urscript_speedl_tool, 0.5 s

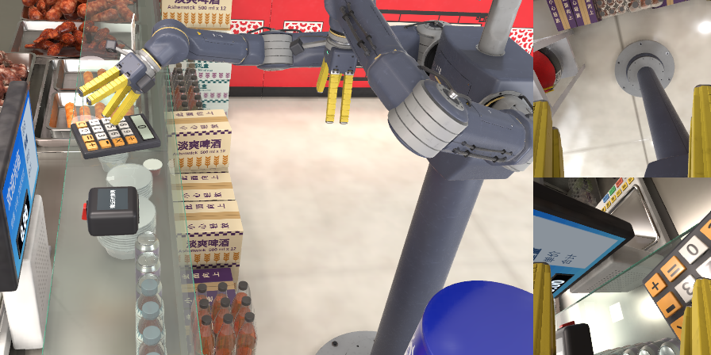R -321 757 1272, -66 58 -47, 21 75 63, 110. L 208 654 1200, 0 100 0, -7 0 100, 110. Camera 868, 6 58 81, 99 -10 0

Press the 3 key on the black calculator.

speedl(in_tool([0.011, 0.007, 0.068, 0.00, 0.00, 0.00]), a=5) # right
rq_move(0) # right
speedl(in_tool([0.000, 0.000, 0.000, 0.00, 0.00, 0.00]), a=5) # left
rq_move(0) # left
